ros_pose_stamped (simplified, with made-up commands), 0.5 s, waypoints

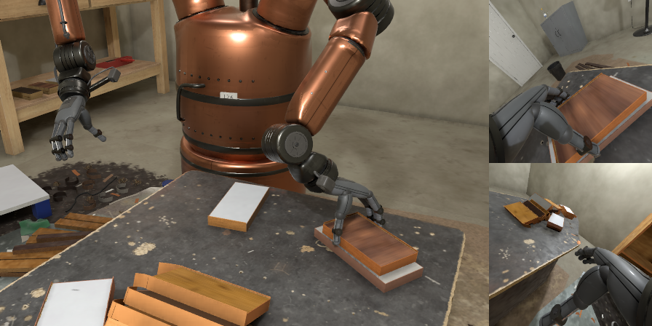R 532 -87 120, 1 40 -92, 97 22 11, 81, tips 13 -24 96, 17 102 96, 3 103 97, -10 103 94. L 439 471 33, 15 31 -94, 79 -60 -8, 79, tips 14 15 101, 18 -77 105, 3 -76 106, -10 -75 103. Camera 1155 608 490, -80 -42 -42, -46 89 0
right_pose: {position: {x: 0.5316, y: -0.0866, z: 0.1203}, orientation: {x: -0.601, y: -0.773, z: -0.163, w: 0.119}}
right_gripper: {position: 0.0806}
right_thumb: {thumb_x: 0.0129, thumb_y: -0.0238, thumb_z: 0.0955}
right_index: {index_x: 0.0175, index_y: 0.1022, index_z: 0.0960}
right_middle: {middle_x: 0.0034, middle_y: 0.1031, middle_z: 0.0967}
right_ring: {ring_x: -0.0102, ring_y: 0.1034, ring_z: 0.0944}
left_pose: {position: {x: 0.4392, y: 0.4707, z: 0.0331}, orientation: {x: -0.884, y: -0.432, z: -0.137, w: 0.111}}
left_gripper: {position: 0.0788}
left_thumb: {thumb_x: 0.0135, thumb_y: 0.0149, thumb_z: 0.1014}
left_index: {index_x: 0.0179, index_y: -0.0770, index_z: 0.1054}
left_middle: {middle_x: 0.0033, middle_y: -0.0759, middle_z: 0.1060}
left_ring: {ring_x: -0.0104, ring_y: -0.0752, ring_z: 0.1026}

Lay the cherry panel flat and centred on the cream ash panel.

right_pose: {position: {x: 0.5314, y: -0.0864, z: 0.1204}, orientation: {x: -0.601, y: -0.773, z: -0.163, w: 0.119}}
right_thumb: {thumb_x: 0.0126, thumb_y: -0.0246, thumb_z: 0.0950}
right_index: {index_x: 0.0175, index_y: 0.1026, index_z: 0.0958}
right_middle: {middle_x: 0.0034, middle_y: 0.1032, middle_z: 0.0967}
right_ring: {ring_x: -0.0101, ring_y: 0.1036, ring_z: 0.0943}
left_pose: {position: {x: 0.4387, y: 0.4706, z: 0.0289}, orientation: {x: -0.884, y: -0.432, z: -0.138, w: 0.110}}
left_gripper: {position: 0.0668}
left_thumb: {thumb_x: 0.0136, thumb_y: 0.0155, thumb_z: 0.1009}
left_index: {index_x: 0.0181, index_y: -0.0782, index_z: 0.1058}
left_middle: {middle_x: 0.0034, middle_y: -0.0765, middle_z: 0.1060}
left_ring: {ring_x: -0.0104, ring_y: -0.0759, ring_z: 0.1026}
